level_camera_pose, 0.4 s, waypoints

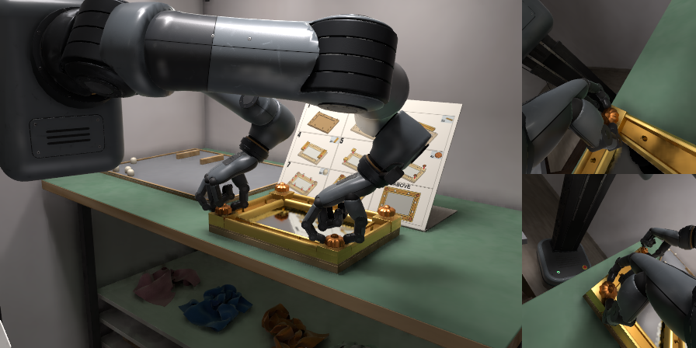R 135 347 862, -1 100 -1, -94 -1 34, 15, tips 12 25 107, 26 69 109, 6 45 63, -14 43 56. L -77 346 1030, -1 100 0, 96 1 29, 17, tips 21 -23 108, 26 -69 109, 6 -45 63, -14 -43 56. Base. Camera 393, 0 25 97, 100 -1 0
R534587465499600499406499534015t500500500i500500500m500500500r500500500 L481587508499600500596501529017t500500500i500500500m500500500r500500500 B500500500

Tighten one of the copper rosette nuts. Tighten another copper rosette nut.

R534587466499600499406499534000t511517493i499485493 L481587507499600500599501513002t496480492i499517491
